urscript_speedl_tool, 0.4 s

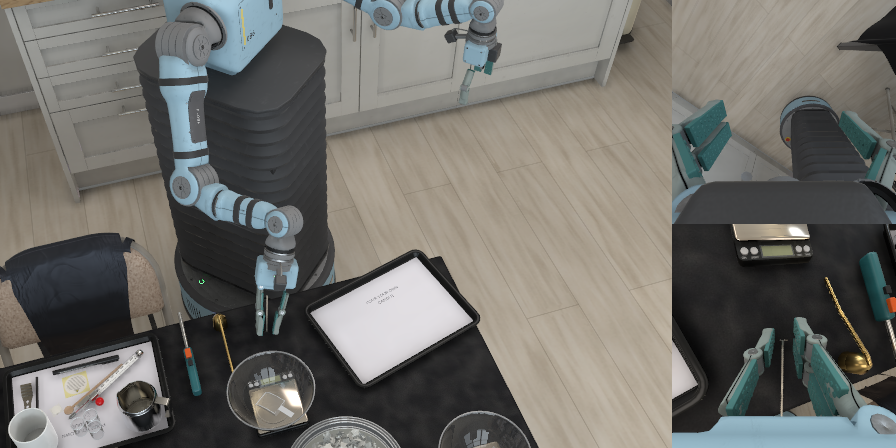R -147 1455 961, -17 83 -54, -97 -23 -5, 22. L 329 1278 1526, 0 100 0, -46 0 -89, 120. Camera 1490, 0 76 65, 100 0 0

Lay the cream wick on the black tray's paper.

speedl(in_tool([-0.011, 0.001, 0.021, 0.00, 0.00, 0.00]), a=5) # right
rq_move(208) # right
speedl(in_tool([0.000, 0.000, 0.000, 0.00, 0.00, 0.00]), a=5) # left
rq_move(0) # left
